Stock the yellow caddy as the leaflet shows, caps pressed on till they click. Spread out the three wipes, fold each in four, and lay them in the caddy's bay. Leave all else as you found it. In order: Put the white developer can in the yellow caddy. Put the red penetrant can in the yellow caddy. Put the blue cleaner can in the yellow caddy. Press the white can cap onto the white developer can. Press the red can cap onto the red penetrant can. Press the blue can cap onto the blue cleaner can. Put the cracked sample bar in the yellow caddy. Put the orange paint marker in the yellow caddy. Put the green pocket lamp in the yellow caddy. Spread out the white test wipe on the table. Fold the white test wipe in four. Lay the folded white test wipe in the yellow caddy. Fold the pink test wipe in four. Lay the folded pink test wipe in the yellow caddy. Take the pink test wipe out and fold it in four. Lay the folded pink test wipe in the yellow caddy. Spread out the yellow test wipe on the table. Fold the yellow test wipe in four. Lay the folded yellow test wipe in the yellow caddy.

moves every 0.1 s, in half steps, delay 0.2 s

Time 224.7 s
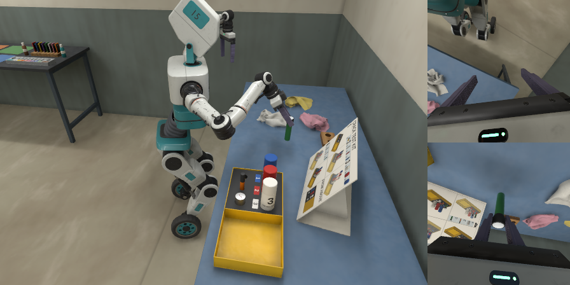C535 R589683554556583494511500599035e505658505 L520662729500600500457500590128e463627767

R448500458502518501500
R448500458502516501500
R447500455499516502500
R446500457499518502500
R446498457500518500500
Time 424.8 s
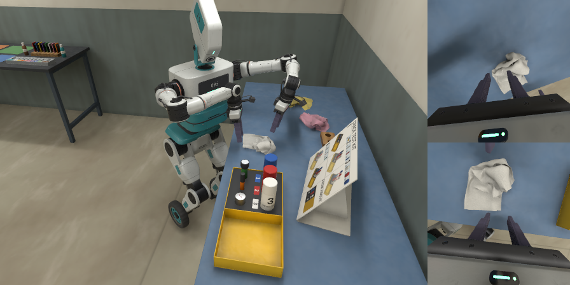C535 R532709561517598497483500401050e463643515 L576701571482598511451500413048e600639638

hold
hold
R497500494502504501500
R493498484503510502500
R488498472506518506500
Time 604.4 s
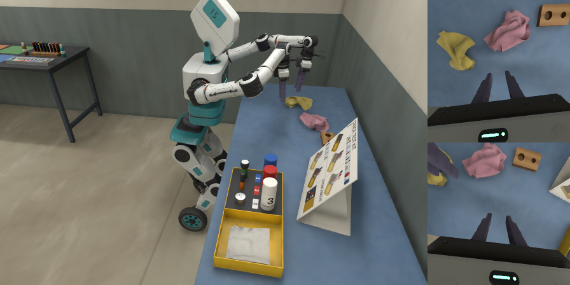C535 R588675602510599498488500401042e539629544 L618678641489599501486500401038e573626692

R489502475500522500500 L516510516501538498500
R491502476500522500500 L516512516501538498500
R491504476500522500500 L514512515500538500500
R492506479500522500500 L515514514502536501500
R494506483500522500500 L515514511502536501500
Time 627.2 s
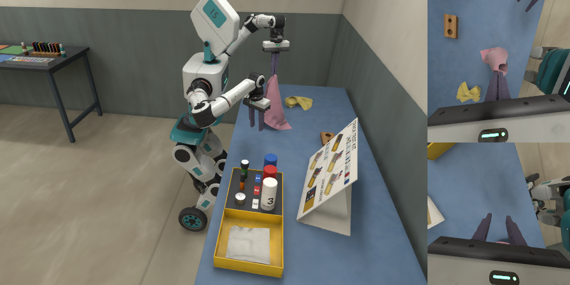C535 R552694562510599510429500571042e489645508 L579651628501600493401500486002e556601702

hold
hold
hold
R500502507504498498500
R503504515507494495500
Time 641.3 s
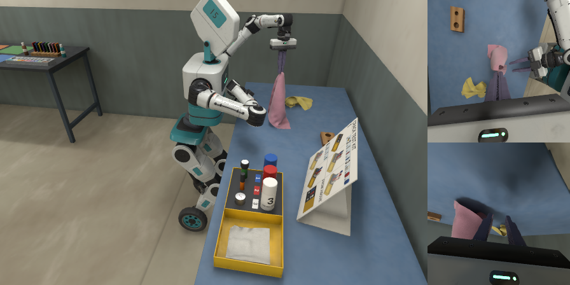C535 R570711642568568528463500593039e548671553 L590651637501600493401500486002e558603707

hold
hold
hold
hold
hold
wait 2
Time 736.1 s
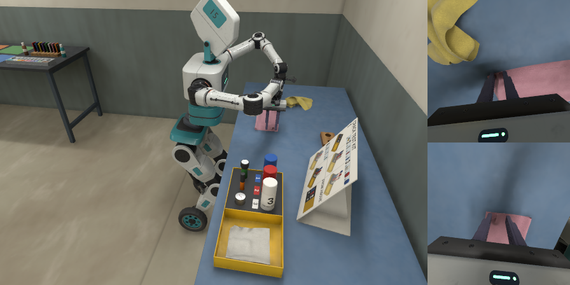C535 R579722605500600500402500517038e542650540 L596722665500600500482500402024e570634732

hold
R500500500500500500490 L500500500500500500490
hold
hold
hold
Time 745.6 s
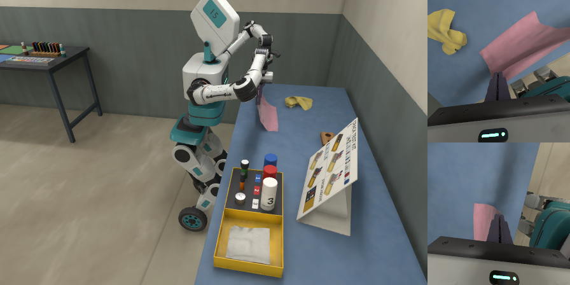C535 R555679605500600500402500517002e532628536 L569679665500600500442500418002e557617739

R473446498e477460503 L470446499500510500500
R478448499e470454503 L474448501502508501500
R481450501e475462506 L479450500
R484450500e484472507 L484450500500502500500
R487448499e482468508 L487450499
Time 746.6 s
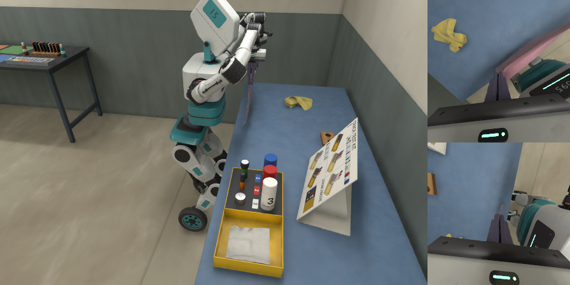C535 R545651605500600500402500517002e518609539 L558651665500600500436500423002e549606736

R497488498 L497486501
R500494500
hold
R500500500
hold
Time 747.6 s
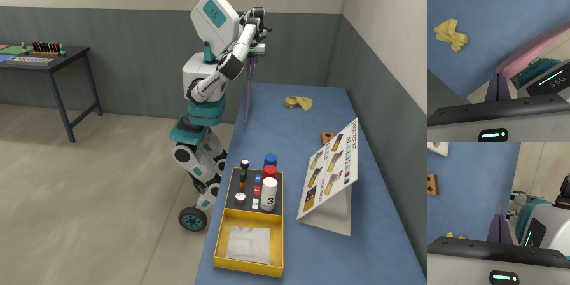C535 R544647605500600500402500517002e517607540 L557647665500600500436500423002e548604735

hold
hold
hold
hold
hold
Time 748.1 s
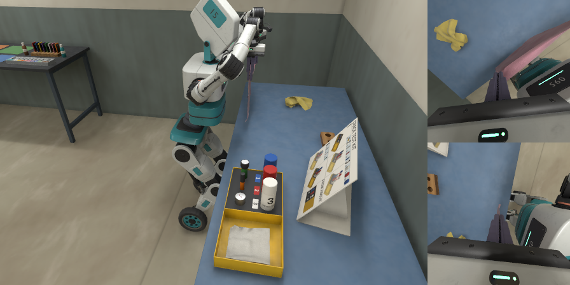C535 R544647605500600500402500517002e517607540 L557647665500600500436500423002e548604735

hold
hold
R503506499 L504506500500502500500
R508512498 L507512500500504500500
R515520497 L513520498500508500500
R521526496 L518526497500510500500
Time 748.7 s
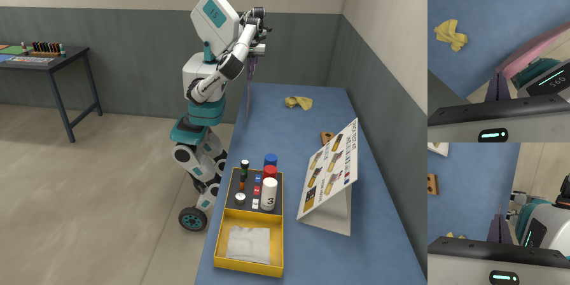C535 R544648605500600500402500517002e518607540 L558648665500600500435500424002e549605736

R525530496 L525530496500512500500
R531528495 L528528496500512500500
R534524494 L533524496500512500500
R536522493 L536522493500512500500
R539520493 L536520493500512500500
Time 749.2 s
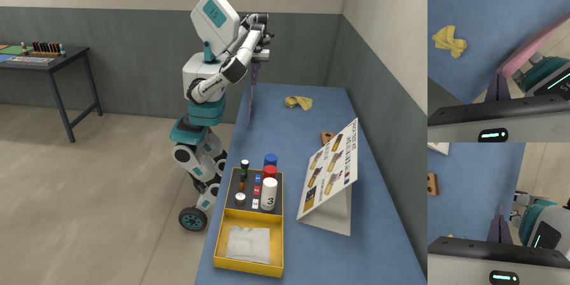C535 R551655604500600500402500517002e522611539 L564655664500600500428500431002e554609735

R539518493 L538518494501512498500
R539518493e511508504 L539518493501514498500
R539520493e509506505 L539520493501514498500
R539522493499500497500 L538522494499514497500
R539524493 L538524494499514497500e509510496
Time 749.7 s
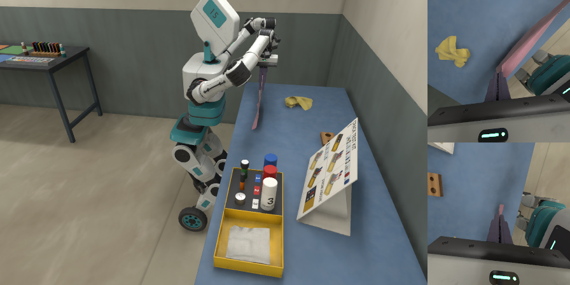C535 R562661602500600500402500517002e526614540 L574661662500600500420500440002e559613732

R539526493499500495500 L538526494500516496500
R541528494499500495500 L539528493500518493500
R539530493499500495500 L538530494500516493500
R539532493498500492500 L540532495500514493500
R539532493498500492500 L538532494500512493500
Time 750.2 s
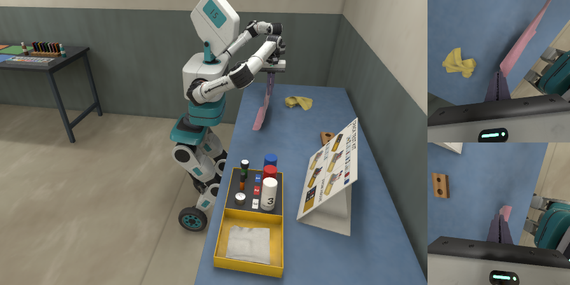C535 R573668601503600500402503517002e529618541 L585668660504600500412503453002e562617731

R539534493498500492500 L539534493500510493500
R540536491498500492500 L541536494500508493500
R540536491498500492500 L541536494501506491500
R539536493500500493500 L539536493501506491500
R537534492500500493500 L539534493498506492500
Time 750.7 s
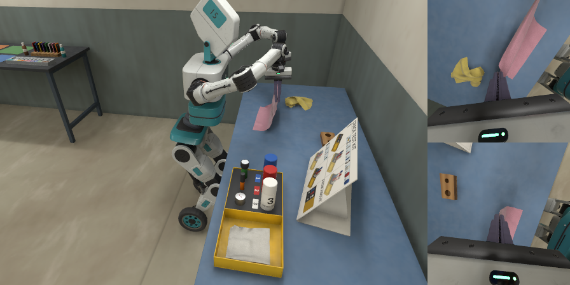C535 R584678599510600498402510517002e533623541 L596677658509600498408508462002e566622729

R536536491498502492500 L537536496498504492500
R535536492498502492500 L534536497500502493500
R531536495500500493500 L531536495500502493500
R529534494499500495500e506508501 L529534494e507508495
R527534493499500495500 L528534496499500495500
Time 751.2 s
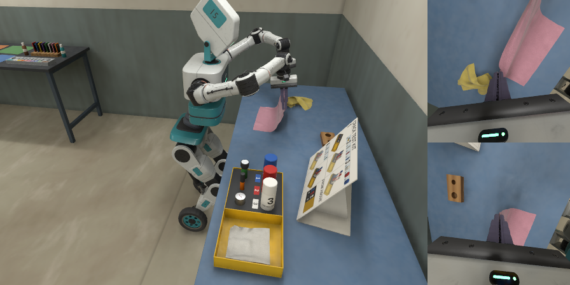C535 R594687597516599497403516517002e536628541 L606687656516599497407514466002e569627728

R527534493499500495500 L527534497500500493500
R526536495499500495500 L527536497500500493500
R526534495499500495500 L528534496
R525530494499500495500 L524532498500498496500
R522526494499500495500 L520526498499498495500
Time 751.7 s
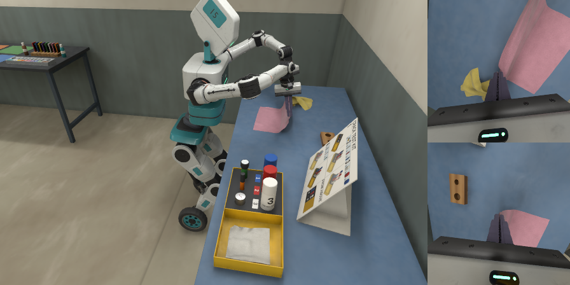C535 R601697596521598496404521517002e538632542 L613697655521598496408518466002e571631727

R514518496 L513518498
R508510498 L507510500
L504504500501500498500
hold
hold
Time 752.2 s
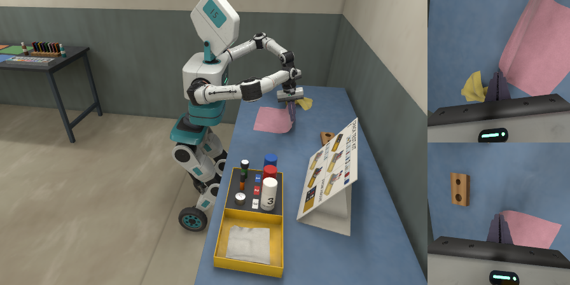C535 R606703595523597496404524516002e539634542 L617702654523597496408520465002e572633726

hold
R493498500500502500500 L495496501502502501500
R485494503 L488494505502506501500
R474490508501502503500 L479490508503512502500
R466488510500502504500 L472488512505516503500
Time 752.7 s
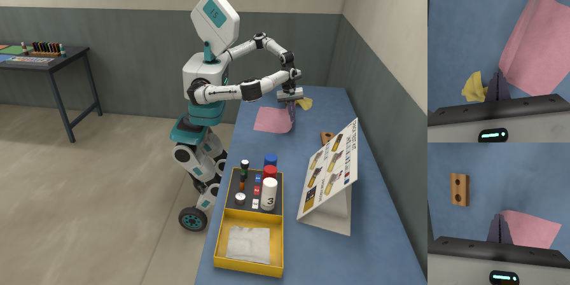C535 R604702595523597496404524517002e539634542 L616702654523597496408521468002e572632727

R461486512500502504500 L467486513504518505500
R457484514501502505500 L462486513506518506500
R455486513500504507500 L461488515507520504500
R455492513 L461492515507520504500
R457500514499502502500 L461500515505518503500
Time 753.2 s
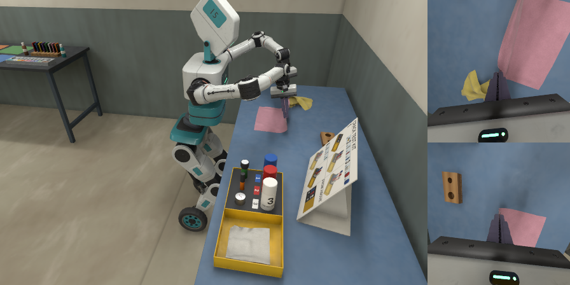C535 R593698599519598496404519520002e537631540 L607698658519598496403519485002e570631731

R457508510500502500500 L462508513504516500500
R458516508500504500500e491492492 L461516512504516498500e487496518
R460520509499504497500 L462520510503514495500
R460522509498502496500 L462522513503514495500
R461522507498502496500 L461522512502514497500
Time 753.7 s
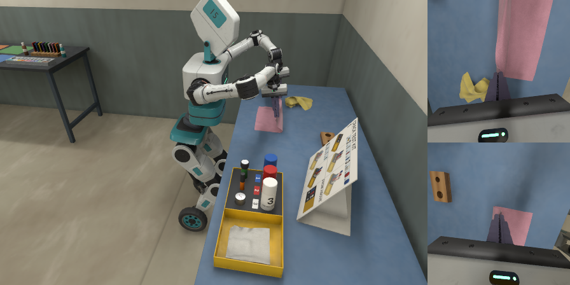C535 R582701602520598496405520522002e534629538 L596701661521598496402521501002e567631736

R463522508499502497500 L463524511504512498500
R463524508499502497500 L466524510505512496500
R466526506498502496500 L469524510503512495500
R474526505498502496500 L474526508500510496500
R478526506498500496500 L479528508500506496500
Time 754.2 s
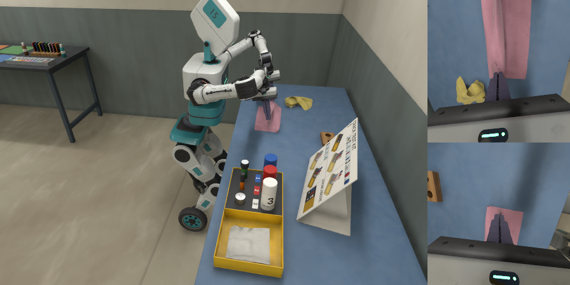C535 R572707605524597494406525523002e534629538 L587707663525597496404525513002e565632741

R480528502498500496500 L482528508503504495500
R480528502499500495500 L483528506503506495500
R482528503499500495500 L483528506501506494500
R482528503498500496500 L483528506501504494500
R482528503498500496500 L483528506503504495500
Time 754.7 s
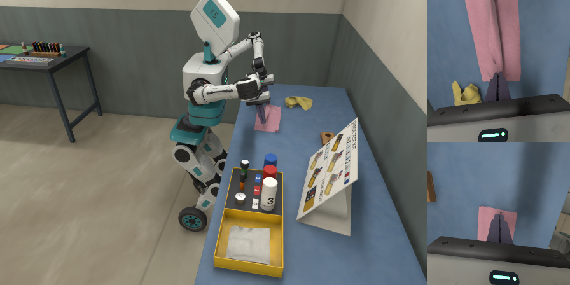C535 R567714606529595493407530523002e535631539 L582714665529595494407530519002e565635742

R485524503498500496500 L485526505503504495500
R487520502498500496500e507500511 L488520505500504496500e502502497
R490516501e507498508 L491514504
R494510499498500499500 L494510503501502498500
hold
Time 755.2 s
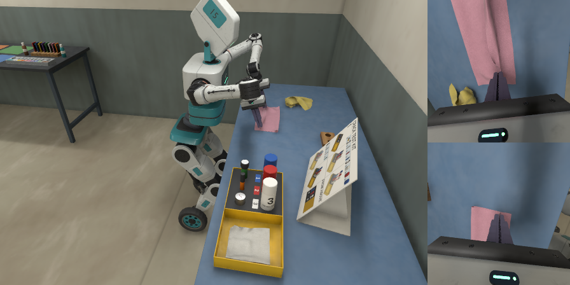C535 R563719607533594492409534523002e538632541 L578719665533594494409534523002e566637742

hold
hold
hold
R498502499500500504522 L501502503501498505522
R498504499502500508500 L499502502501496510500
R501504498504502514500 L500504500504496514500
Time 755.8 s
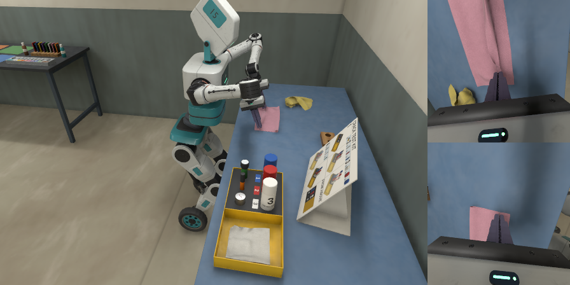C535 R563720607532594492408533523002e538633541 L578720666532594494408533523002e566637742

R500504500503500518500 L498504499504496516500
R501502503504500514500 L499504497501496514500
R501502503502500508500 L501502498499498509500
L500500500
hold
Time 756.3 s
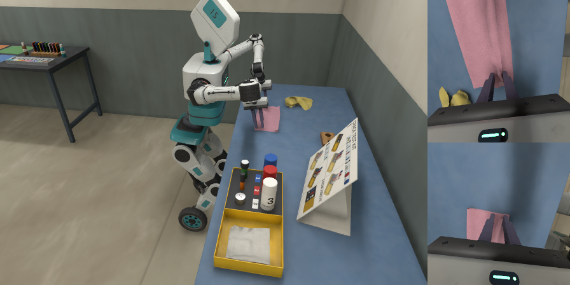C535 R563721607521598495405521524024e537635539 L578721665521598496404521521024e567638741

hold
hold
R495502501502500508500 L493502500502500508500
R487502502504500514500 L484502500504500514500
R484502504504500514500 L478502501503500515500
R481502505504500514500 L476502502502500513500
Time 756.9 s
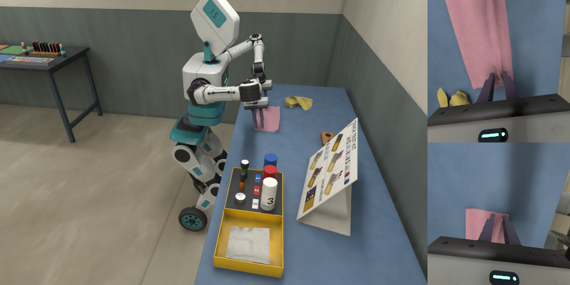C535 R562721607516599496404517524024e537635539 L576721666517599497404517521024e567638741

R481500505 L477502503501498510500
R482500503501500505500 L477500503
R482500503501500505500 L478500506501498505500
R479500504501500505500 L478500506
R479500504501500505500 L477500503501500505500
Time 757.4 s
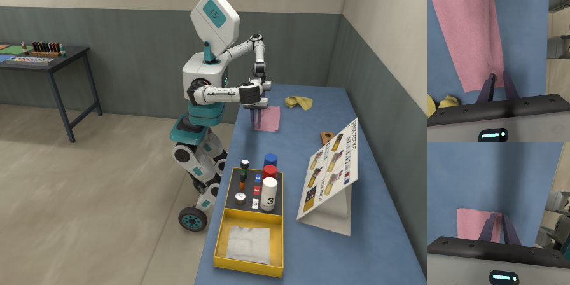C535 R557721608508600498403508524024e537637538 L570721666508600499402508520024e567638741

R482498503 L477498503501500505500
R485492503501500503500 L482492503
R490482501501500503500 L486482504499498502500
R495472501 L492472502e490482506
R497466501 L496466500
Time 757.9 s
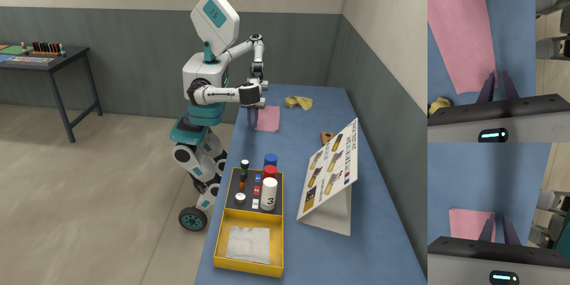C535 R552720609504600499403504524024e537636538 L564720667504600500402504520024e567638742

R498470499e491478499 L497470501
R498476499 L497478501
L500488500
R500496500 L500496500
hold
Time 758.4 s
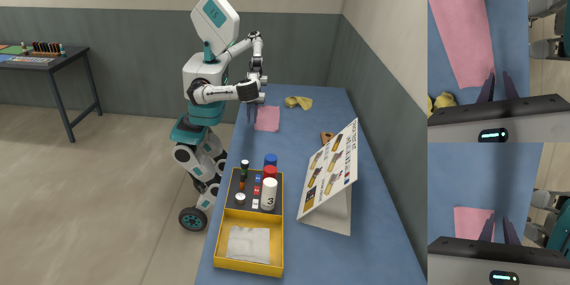C535 R551712609504600499403504524024e535632537 L563713668504600499402504519024e565634742

hold
R500500500500494500500 L503500499502496501500
R503500499500488500500 L508498498502490501500
R504498498497482501500 L515496497502484501500
R502498497497476501500 L521496500502478501500
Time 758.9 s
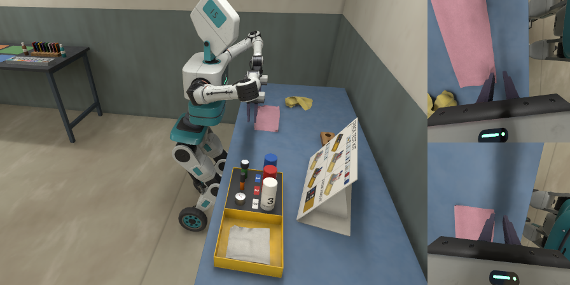C535 R552712609504600499402504520024e535632537 L564712667503600500401503515024e565634742

R501498498498470499500 L523496500503472502500
R504498498498468499500 L524496498503470502500
R505496496497466501500 L524496498503470502500
R505496496497466501518 L526494499503470502518
R504498498498468499500 L524494498503470502500
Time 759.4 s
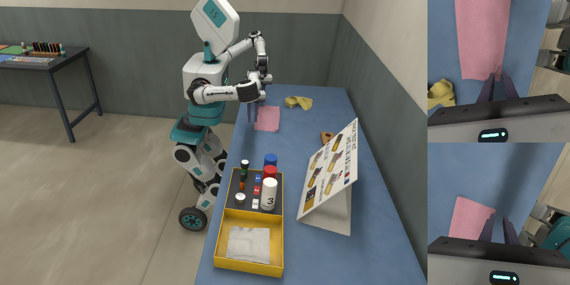C535 R552711608504600498400504492024e535633537 L570711667501600503401501490024e566633739

R504498498498468499500 L524496498502470501500
R502496497497466501500 L524496498502470501500e501490491
R502496497497466501500 L524494498503470502500
R502498497497466501500e498498499 L525494496503470502500
R504498498498468499500 L527494497503470502500
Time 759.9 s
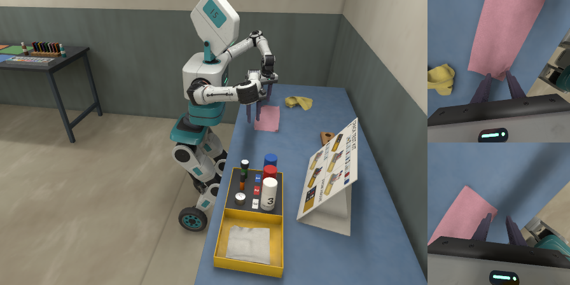C535 R553711608505600497408503460042e535634536 L577709667497600506408500462042e567631736

R504496498498468499500 L526494499502472501500
R504496498497468501500 L524494498502472501500
R504498498496468500500 L524496498503470502500
R505498496496466500500 L524496498503470502500
R503496495498466499500 L524494498503470502500
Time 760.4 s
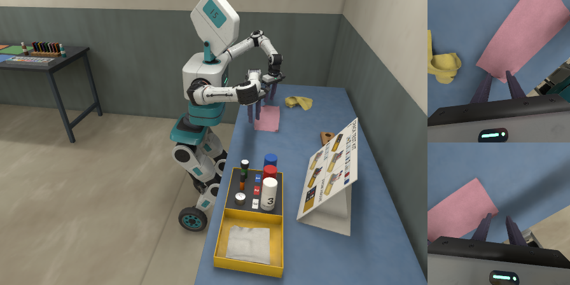C535 R554710607506600496425502434042e535635536 L584708666493600507422499437042e569631733

R504496498498468499500 L525494496502470501500
R504498498497468501500 L524496495502470501500
R504498498497468501500 L521496492503472502500
R505498499498472499500e498498499 L518498478503474502500
R506500501499474497500 L512500463503474502500
